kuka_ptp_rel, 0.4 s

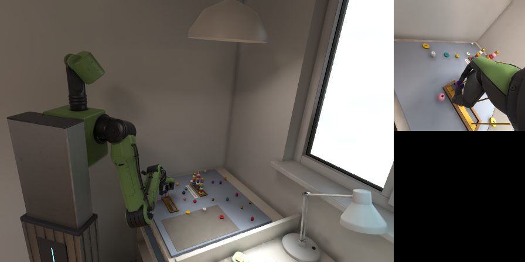R joints -23 22 128 -70 33, 363 -262 822, 3 -1 -100, 95 -31 3, 9, tips 18 29 106, 18 63 108, 6 44 67, -10 41 59. Torso joints 736. Base. Camera -734 -671 1624, 92 21 -33, 25 -97 7

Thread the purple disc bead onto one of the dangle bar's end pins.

PTP_REL {A1 1.30, A2 0.99, A3 3.86, A4 -5.64, A5 1.73}
GRIP(18.2)
SET_thumb({thumb_x -0.3, thumb_y -6.8, thumb_z 0.1})
SET_index({index_x -1.1, index_y 7.8, index_z -0.8})
SET_middle({middle_x 0.0, middle_y 0.0, middle_z 1.2})
SET_ring({ring_x 0.0, ring_y 0.5, ring_z 1.3})
